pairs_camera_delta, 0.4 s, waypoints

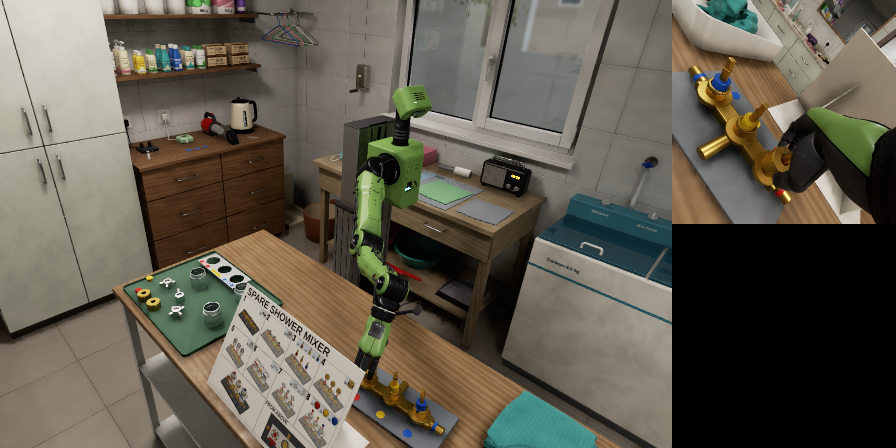R 90 380 1154, -17 84 51, -37 42 -83, 34, tips 12 22 124, 23 71 125, 4 72 125, -12 66 121. Base. Camera 1775, 3 -88 -47

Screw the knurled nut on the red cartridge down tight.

position x=-1 y=-1 z=+0 rotation rx=-0.7 ry=+2.3 rz=-0.1 grip=-15 thumb thumb_x=+7 thumb_y=+31 thumb_z=-10 index index_x=-2 index_y=-19 index_z=-5 middle middle_x=+0 middle_y=-9 middle_z=-2 ring ring_x=+0 ring_y=+1 ring_z=+0 | base forward=+0 left=+0 turn_left=+0.0
